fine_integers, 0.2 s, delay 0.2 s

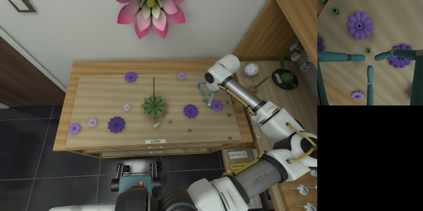R 556 -453 811, 0 0 -100, -28 96 0, 25, tips 0 -19 167, 17 10 167, -16 9 167. Base. Camera 175 -148 1587, 40 -3 -91, -4 -100 2
55603,-45335,81051,4396,-31077,-41,2527,0,-1915,16721,1653,973,16730,-1626,937,16730,0,0,0

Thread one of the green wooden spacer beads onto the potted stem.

55680,-46184,79451,4451,-31101,-29,2546,0,-1932,16728,1670,993,16743,-1627,930,16739,3,-4,0
